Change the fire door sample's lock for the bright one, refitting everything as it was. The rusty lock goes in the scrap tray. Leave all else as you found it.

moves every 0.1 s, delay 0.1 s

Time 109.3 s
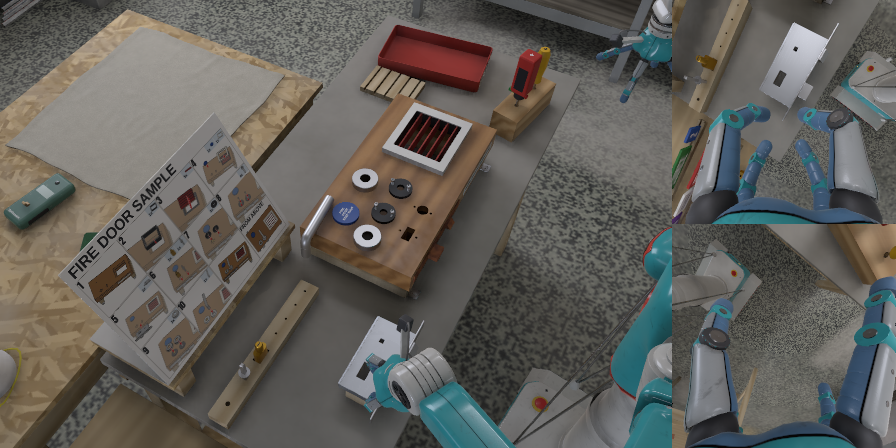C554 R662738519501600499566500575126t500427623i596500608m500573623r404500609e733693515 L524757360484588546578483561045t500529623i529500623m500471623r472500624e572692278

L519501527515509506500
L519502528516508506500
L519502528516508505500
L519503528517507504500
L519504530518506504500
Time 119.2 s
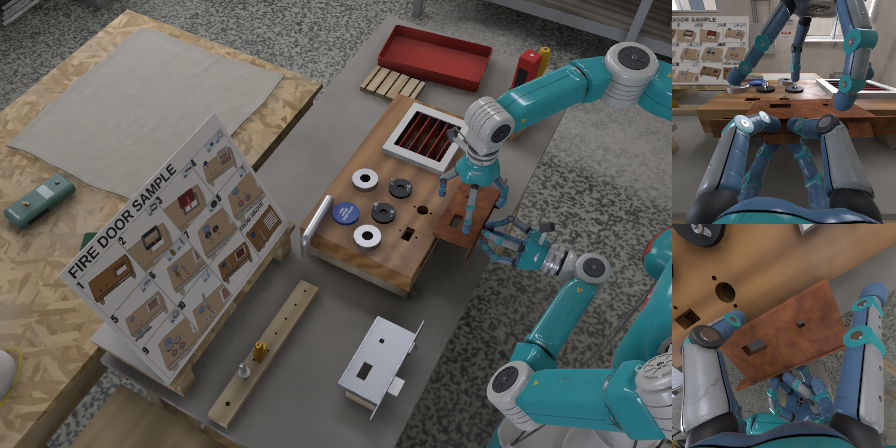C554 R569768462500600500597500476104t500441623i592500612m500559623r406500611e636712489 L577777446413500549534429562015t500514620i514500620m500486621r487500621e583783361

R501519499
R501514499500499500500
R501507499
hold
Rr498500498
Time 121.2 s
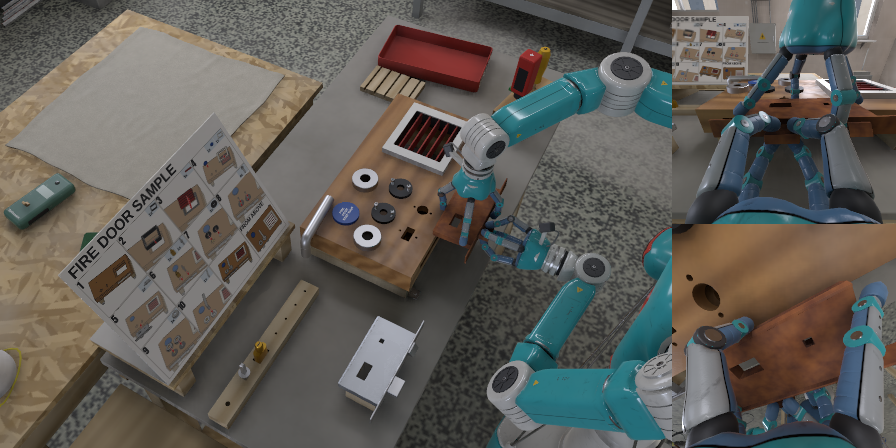C554 R569776462500600500597500476087t500451623i592500612m500551623r406500610e636715489 L577777446413500549534429562015t500514620i515500620m500486621r487500621e583783361

Rt500538488i497500502m500446479r505500504
Rt500540487i496500503m500447478r506500505
R501499500t500540486i496500503m500447477r507500505
Ri494500504r507500505
hold
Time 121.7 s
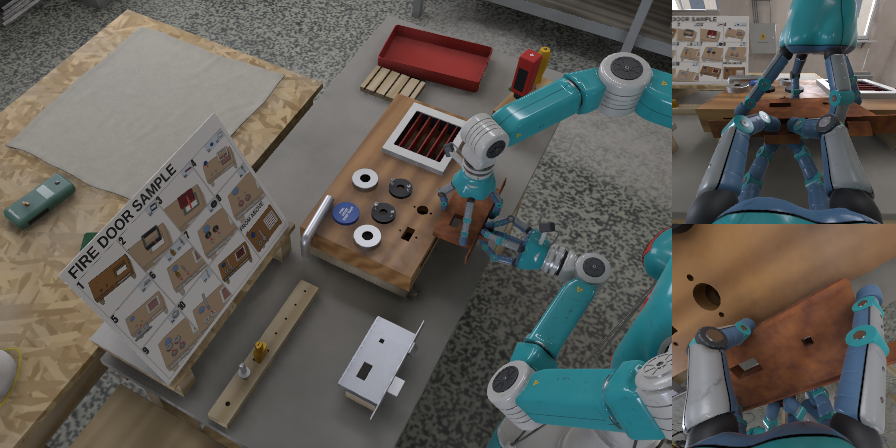C554 R569776462500600500597500476084t500452623i589500615m500550623r407500612e636715489 L577777446413500549534429562015t500514620i515500620m500486621r487500621e583783361

Rt500539487i496500503m500446477r505500504
Ri495500504
L501498499500500500500i465500469m500536467r537500465
Ri496500503 Lt500484489i475500482m500526480r527500479
Rr507500505 Lt500505500i499500498m500501497r501500497
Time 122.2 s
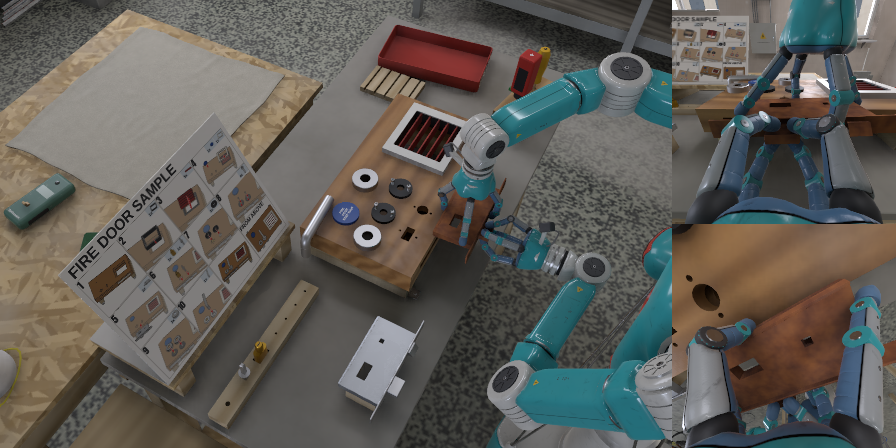C554 R569776462500600500597500476084t500452623i589500615m500550623r407500611e636715488 L577777446413501548533429562015t500514620i515500620m500486621r487500621e583783361

Lt500521503i520500503m500480502r479500502
Lt500523503i524500503m500476502r475500502
Rr505500504 Lt500520502i525500503m500474502r473500502
R500497499500500501500 L500499499t500508500i512500501m500479500r486500500
Lt500501500i503500500m500492500r496500500
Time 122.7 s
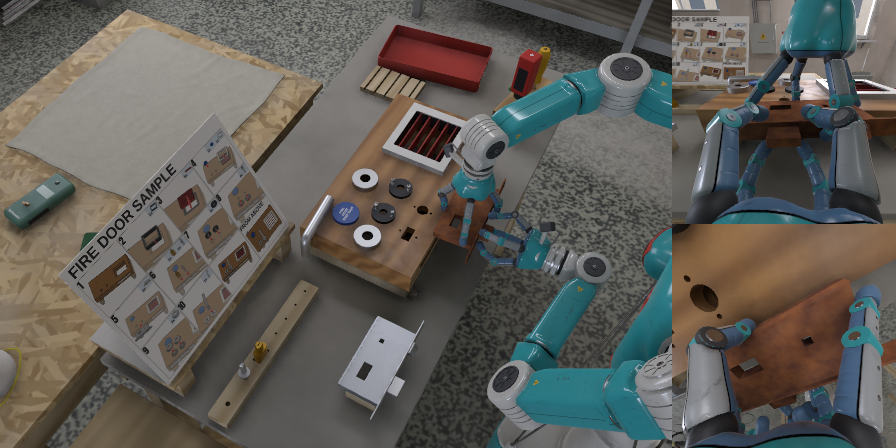C554 R569776462500600500597500476084t500453623i589500615m500550623r407500612e636716489 L577776446413501549534429562060t500537623i536500623m500464623r463500623e583783361

R501496499 L502499498m500501500r502500500
R501496499r506500505 L506499493m500505501
L510499486m500505501
Rr507500505 L509500474
L505503463e501511466
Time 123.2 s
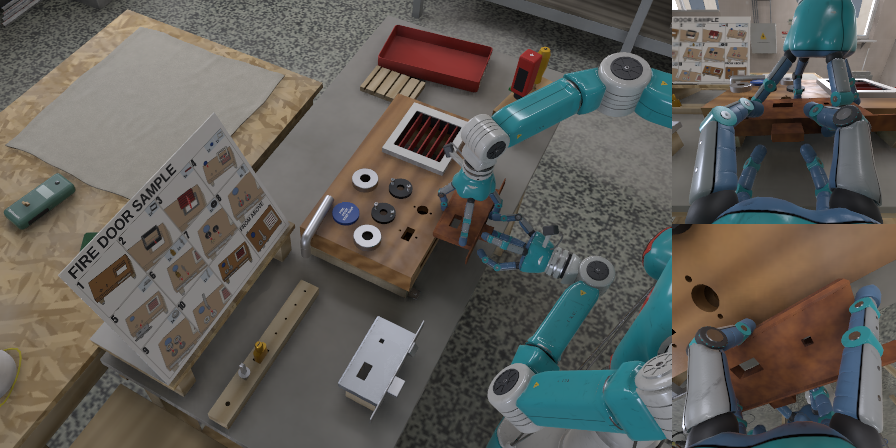C554 R569776462500600500597500476084t500453623i589500615m500550623r408500612e636716489 L580776442413501549534429562062t500537623i537500623m500462623r463500623e583785357

L492505456e495508454
R502496499 L480507453500500501500
R506492502 L474508452
R511486506 L474508452
R518479510 L474508453
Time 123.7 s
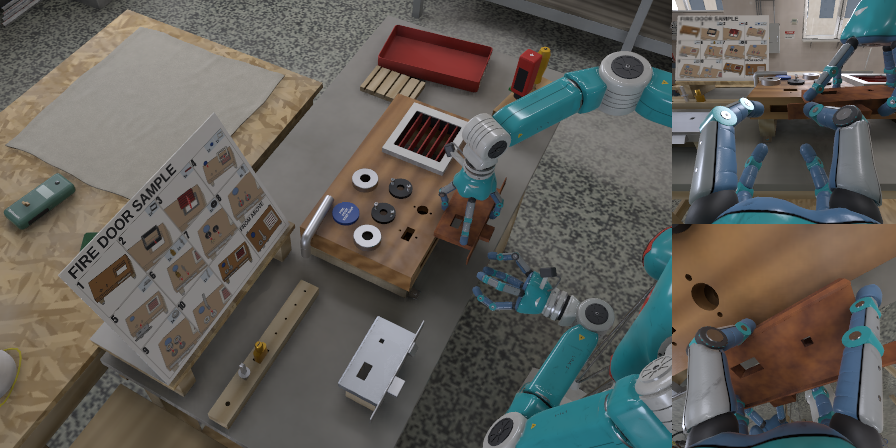C554 R571775463500600500597500476084t500453623i590500614m500550623r411500615e638714492 L571781418413500549535429562060t500537623i537500623m500463623r463500623e575784329

R524472513500499500500 L474508453
R529469517500496500500 L473509454e485474450
R534469520500492500500 L472509454e487469453
R538469522500489500500 L472510455e490467455
R540468523500487499500 L472510456e494466460
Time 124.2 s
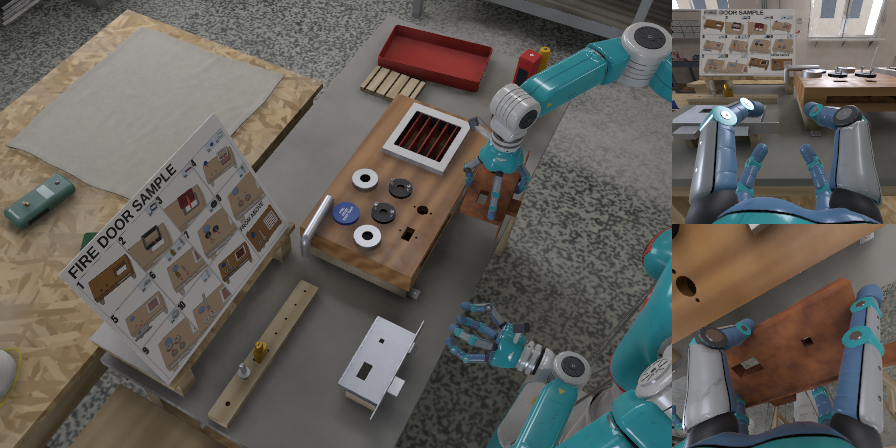C554 R588760473499600500599501487084t500453623i590500614m500550623r412500615e652705506 L554787390413500549535429562060t500537623i537500623m500463623r463500623e568769302

R541469523500486499500 L472511458e496467466
R542471524500486500500 L474510462e497470472
R543474525500485500500 L481507471
R545477526500485500500 L488504481
R546480526500484500500 L494501491
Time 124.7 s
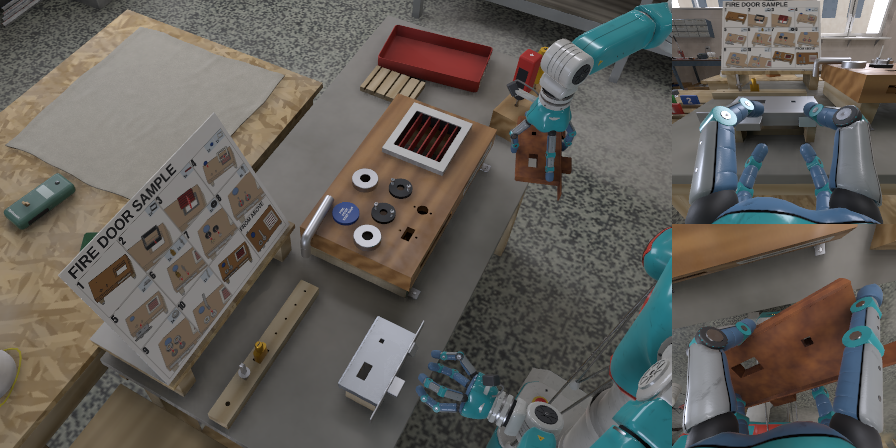C554 R611746486499600500599501514084t500453623i590500614m500550623r412500615e676698519 L541792373413500549535429562060t500537623i537500623m500463623r463500623e566754288

R546484527500483499500 L499500497
R546489527500482499500
R547493527500482500500
R548495527500481500500
R548496528500481500500
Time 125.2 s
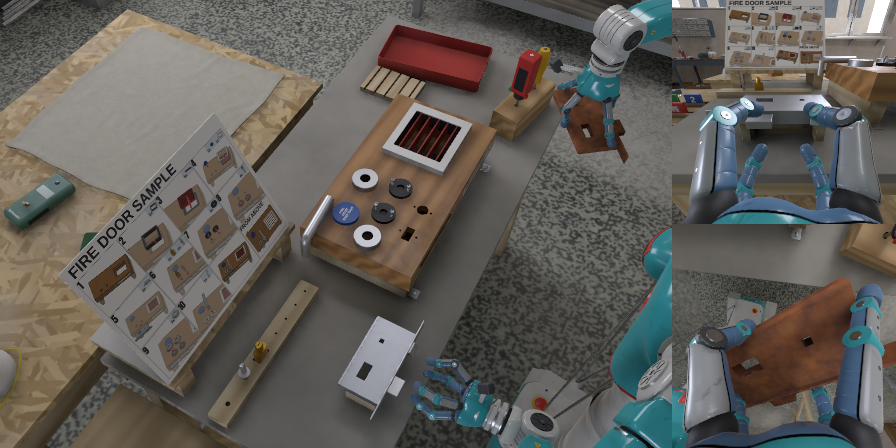C554 R637742501500600500588500547084t500453623i590500614m500550623r412500615e705697523 L541792372413500549535429562060t500537623i537500623m500463623r463500623e566754288

R548497528500481500500e557493491
R547497527500482500500e555491486
R545497526500482500500e550492483
R541497523501483500500 L500499499
R531497518501488499500
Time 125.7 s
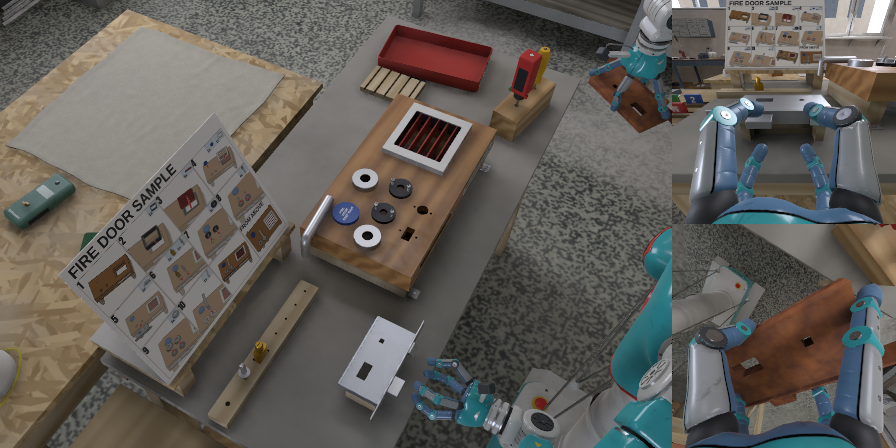C554 R660742514499600500570501572084t500453623i590500614m500550623r412500615e734693515 L541792372413500549535429562060t500537623i537500623m500463623r463500623e566754288

R520497511500492499500
R509497505
hold
R500497500
hold
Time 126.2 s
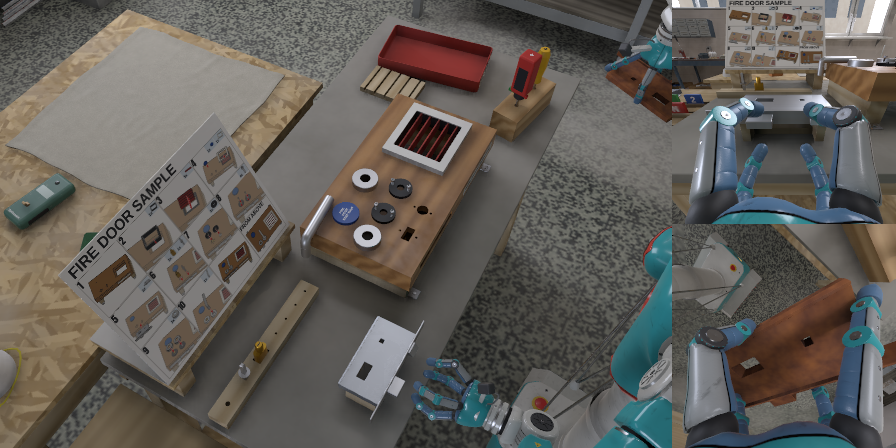C554 R667742518500600500562500578084t500453623i590500614m500550623r412500615e739692512 L541792372413500549534429562060t500537623i537500623m500463623r463500623e566754288

L500499500
L495501503
L488504506
L482505510
L477504512500499500500
L475502513
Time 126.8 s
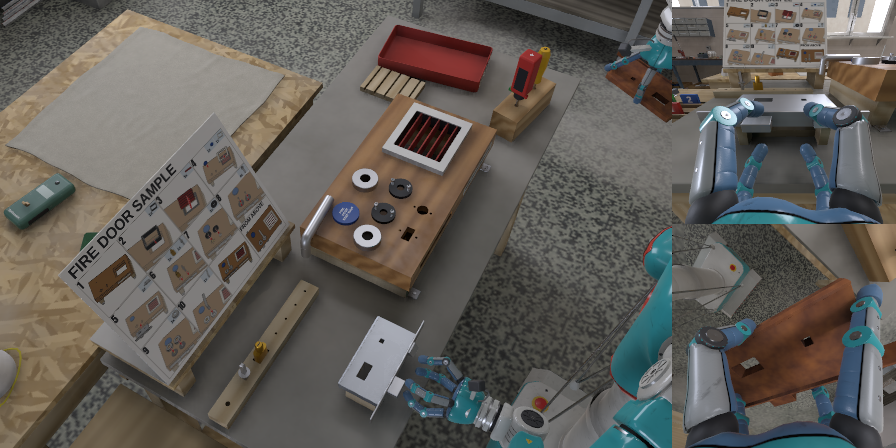C554 R667742518500600500562500578084t500453623i590500614m500550623r412500615e739692512 L535794376413500549534429562060t500537623i537500623m500463623r463500623e565755292

L475500513
L479499511
L485499508
L492499504
hold
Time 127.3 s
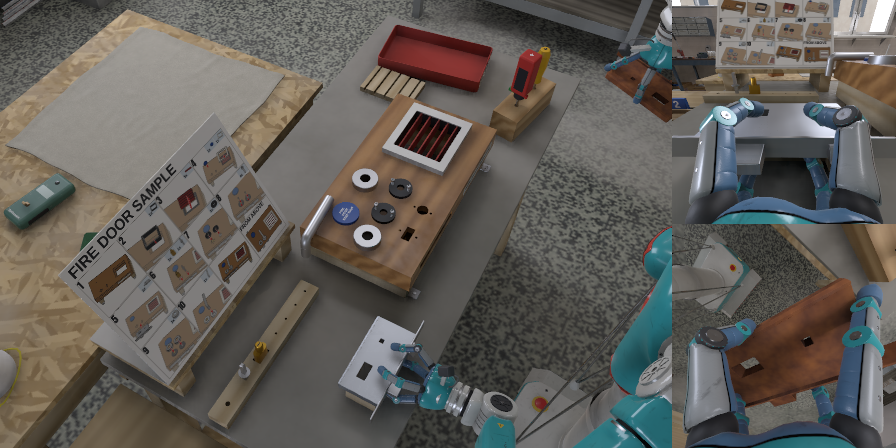C554 R667742518500600500562500578084t500453623i590500614m500550623r412500615e739692512 L524795382412500548534429562060t500537623i537500623m500463623r463500623e562756296

hold
L501498499
Lt500496500i496500500m500505500r504500500
Lt500495500i495500500r505500500
Lt500495500m500506500
Lt500495500i495500500m500506500r505500500
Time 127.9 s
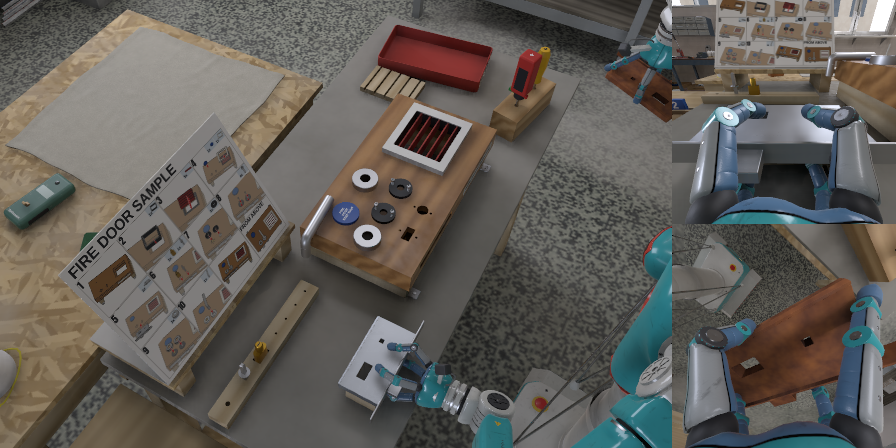C554 R667742518500600500562500578084t500453623i590500614m500550623r412500615e739692512 L524795382412500548534429562052t500532623i533500623m500468623r467500623e562755296

Lt500495500i495500500m500506500r505500500
Lt500495500i495500500m500506500
Lt500495500i495500500m500506500r505500500
Lt500495500i495500500m500506500r505500500
Lt500495500i495500500m500506500
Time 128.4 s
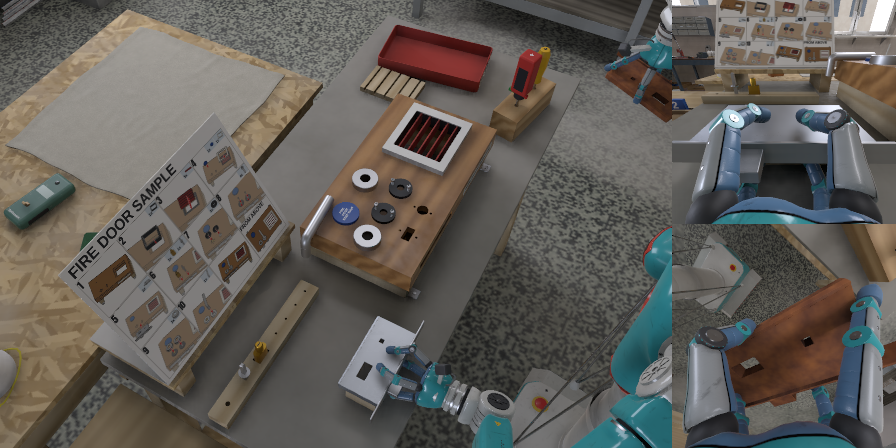C554 R667742518500600500562500578084t500453623i590500614m500550623r412500615e739692512 L524795382412500548534429562034t500524623i526500623m500477624r474500623e562755296

Lt500495500i495500500m500506500r505500500
Lt500495500i495500500m500506500r505500500
Lt500495500i495500500m500506499
Lt500495500i495500500m500506499r505500500
Lt500501500i495500500m500501500r505500500
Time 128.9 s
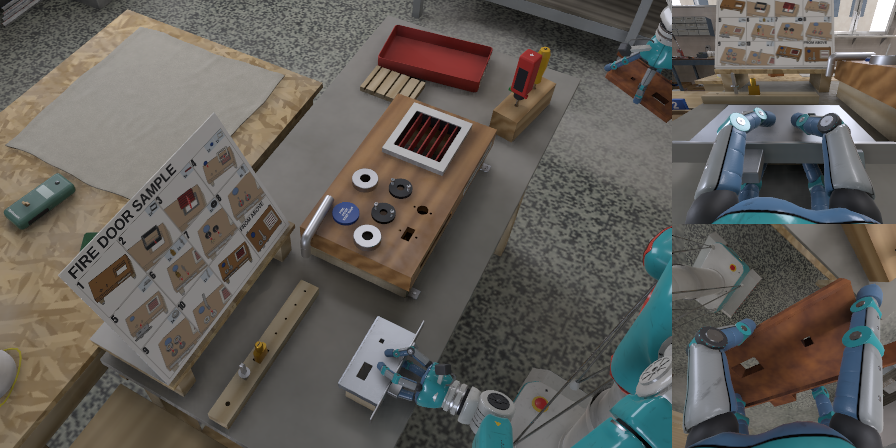C554 R667742518500600500562500578084t500453623i590500614m500550623r412500615e739692512 L524795382412500548534429562023t500519624i520500623m500482624r480500623e562755296

Li495500500r505500500
Lt500501499i500500499m500501499r505500500
Lt500492497i491500496m500511495r508500496
Lt500479489i473500483m500528482r526500483
Lt500469479i460500467m500540466r538500467
Lt500468476i458500462m500541461r539500463
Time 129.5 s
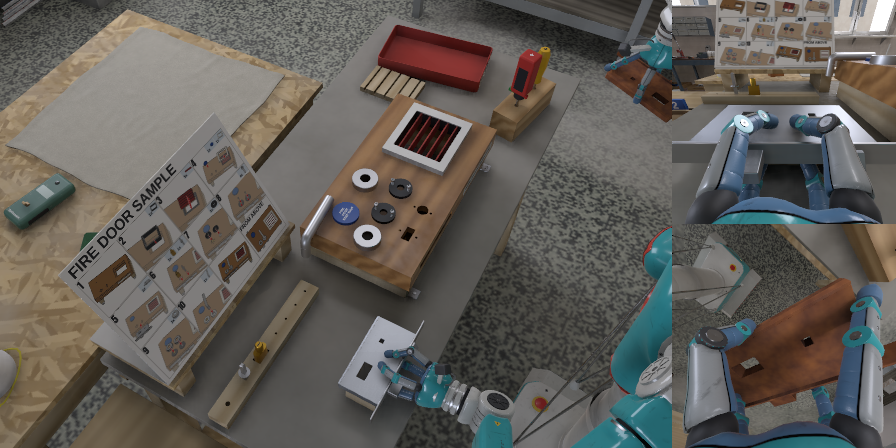C554 R667742518500600500562500578084t500453623i590500614m500550623r412500615e739692512 L523795382412500548534429562018t500516622i517500622m500485622r485500622e562755296

Lt500470477i459500462r539500463
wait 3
L502492499
L504485500
L513480502e497494499
L525482505
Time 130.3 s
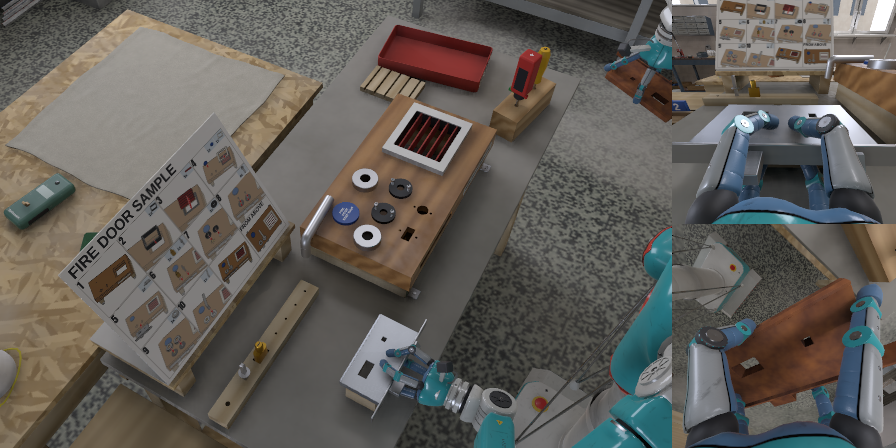C554 R667742518500600500562500578084t500453623i590500614m500550623r412500615e739692512 L528790383412501548533430563018t500516622i517500622m500485622r485500622e561754295

L534487510
L538492515t500471478r539500464
L535495527
L531496539
R501497500 L528497546e504533544
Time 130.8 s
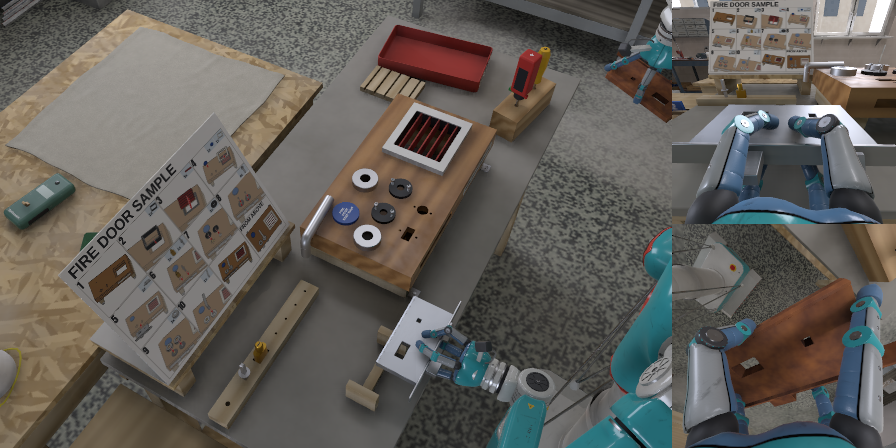C554 R667742518500600500562500578084t500453623i590500614m500550623r412500615e739692512 L544788394412501548534430562018t500516622i517500622m500485622r485500622e564766305

L526498548500501500500
L525498549
L526497548
L526497548
L526498548
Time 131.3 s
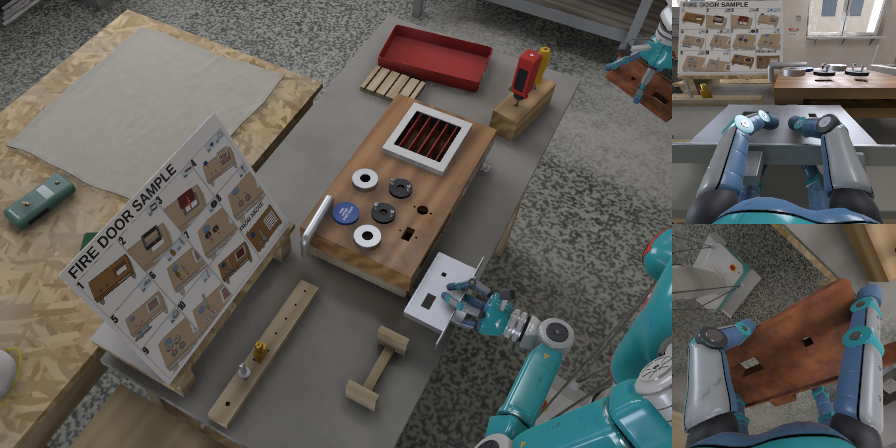C554 R667742518500600500562500578084t500453623i590500614m500550623r412500615e739692512 L560788424412501548534430562018t500516622i517500622m500485622r485500622e571780332

L525498546e517510550
L523498541e516505545
L517497531i459499462r539499465
L511497520i459499462r539499465
L505498509i459499462r539499465
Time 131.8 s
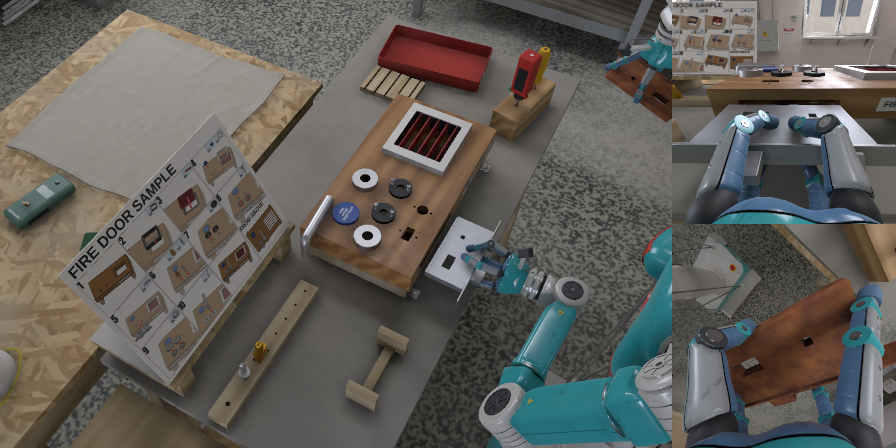C554 R667742518500600500562500578084t500453623i590500614m500550623r412500615e739692512 L569788441412501548534430562018t500516622i517500622m500485622r485500622e579784352

Li459499462r539499465
Li459499462r539499465
Li459499462r539499465
Li459499462r539498465
Li459499462r538498465
Li459498462r538498465
Li459498462m500541461r538498465
Li459498462r538498465
Li459498462r538498465
Li459498462r538498465
L498496500500499500500i459498462r538498465
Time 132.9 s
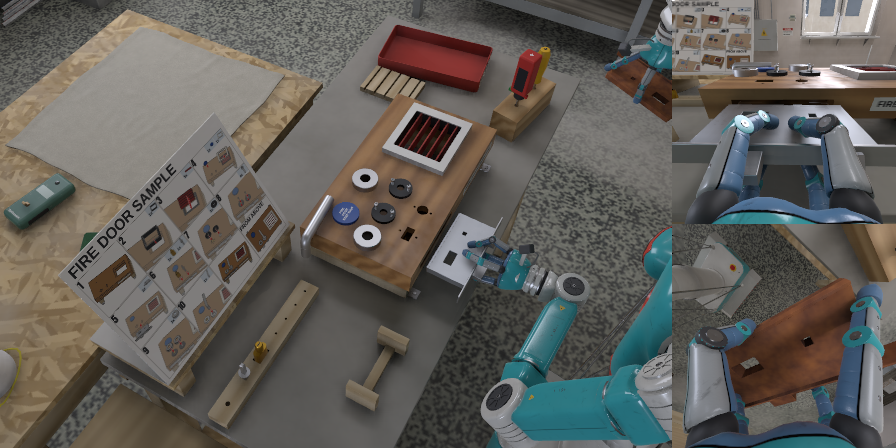C554 R667742518500600500562500578084t500453623i590500614m500550623r412500615e739692512 L569788441413501549534430562018t500516622i517500622m500485623r485500622e579784353

L496496502500498499500i459498461r538498465
L494496503i459498461r538498465
L494497503i459498461r538498465
L493497503500500500500i459498461r538498465
L493497503i459498461r538498465
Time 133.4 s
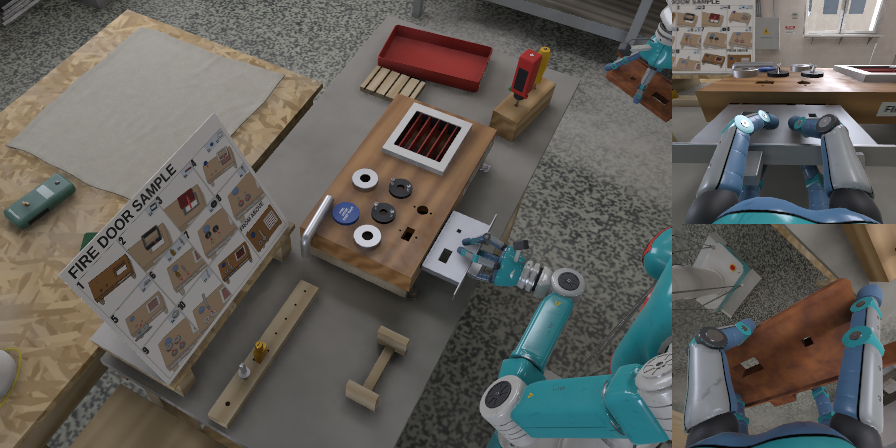C554 R667742518500600500562500578084t500453623i590500614m500550623r412500615e739692512 L566787443412502547532429563018t500516622i517500622m500485623r485500622e578783354

L493498503i459498461r538498465
L491498504i459498461m500541460r538498465
L488497506i459498461r538498465
L486497507i459498461r538498465
L487498507i459498461r538498465
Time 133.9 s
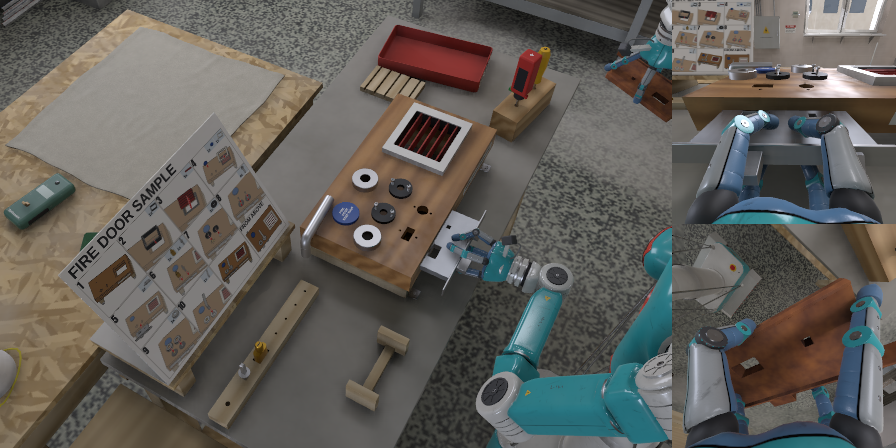C554 R667742518500600500562500578084t500453623i590500614m500550623r412500615e739692512 L559787447412502547532429563018t500516622i517500622m500485623r485500622e576781356

L489498506i459498461r538497465
L494497503i459498461r538497465
Lt500471479i459498462r538497465
Li459498461r538497465
Li459498461r538497465
Li459498462r538497466
Li459497462r538497466
Li459497462r538497466
